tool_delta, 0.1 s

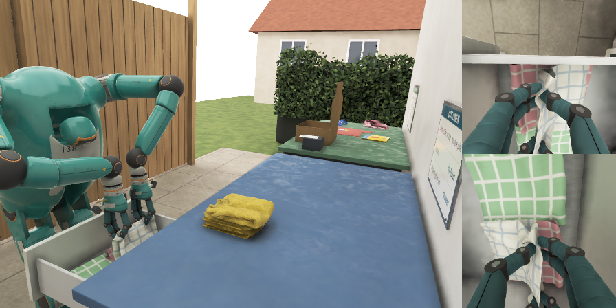R -349 545 938, 8 100 -4, -89 9 45, 0, tips 0 -11 145, 12 4 147, -12 5 147. L -294 545 1044, 10 99 -3, 88 -10 -47, 0, tips 0 9 145, 12 -3 147, -12 -3 146. Base. Camera 1290, 1 26 97, 100 -4 0

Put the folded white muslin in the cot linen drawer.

R501514515495500500500t500525486i500482490m500480489 L500486515504500500500t500477487i500520489m500517490 B500500500
